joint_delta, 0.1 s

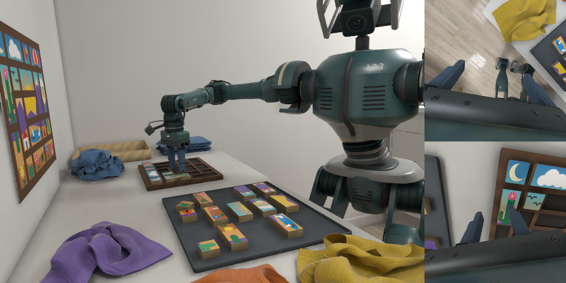R joints 62 87 -66 104 -93 86 25, 378 -474 71, 1 0 -100, -14 -99 0, 47. L joints 135 58 -110 106 -62 102 -133, 394 282 295, 0 0 -100, 0 -100 0, 110. Torso joints 332. Base. Camera 1042 314 338, -72 -67 -18, -67 74 -6

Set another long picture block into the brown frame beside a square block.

R504449510539483524489500 B500500500
